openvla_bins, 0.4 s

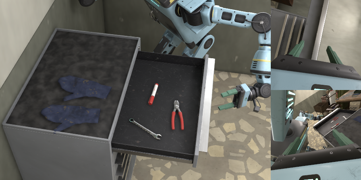R -175 -556 1944, 80 58 -17, -59 69 -42, 110. L 398 52 1813, -94 25 -23, -1 -69 -72, 78. Camera 1382, -1 -70 -71

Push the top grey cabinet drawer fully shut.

128 128 128 128 128 128 255 97 133 117 128 128 128 180
